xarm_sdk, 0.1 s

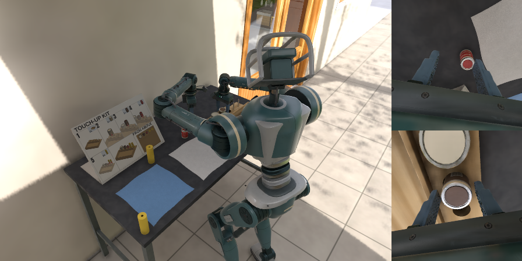R 534 -137 67, 0 0 -100, 94 33 0, 57. L 520 98 140, 0 0 -100, -92 40 0, 57. Base. Camera -629 754 1014, 68 -41 -60, -52 -85 -1
right.set_servo_cartesian([533.6, -137.1, 66.8, -179.8, -0.3, 109.5])
right.set_gripper_position(442)
left.set_servo_cartesian([519.8, 97.7, 140.1, -179.7, -0.1, -113.3])
left.set_gripper_position(440)
base.move(0.0, 0.0, 0.0)

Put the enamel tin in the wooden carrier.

right.set_servo_cartesian([532.2, -138.8, 97.8, -179.7, -0.4, 109.5])
left.set_servo_cartesian([519.9, 97.8, 139.9, -179.7, -0.1, -113.3])
